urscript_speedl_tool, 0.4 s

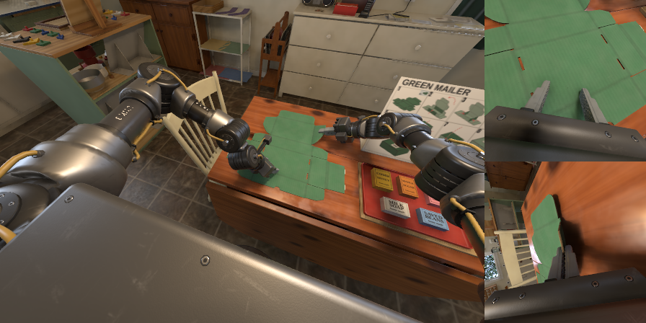R 376 534 554, -58 61 54, 62 76 -19, 3. L 118 551 376, 55 75 38, 57 0 -82, 56. Base. Head 20 55. Camera 1319, 0 81 58, 100 0 0

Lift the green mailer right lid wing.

speedl(in_tool([-0.018, -0.091, -0.094, 0.39, 0.51, -0.70]), a=5) # right
rq_move(241) # right
speedl(in_tool([0.000, 0.000, 0.000, 0.00, 0.00, 0.00]), a=5) # left
rq_move(126) # left
set_base([0.000, 0.000, 0.000])
set_head([0.00, 0.00])
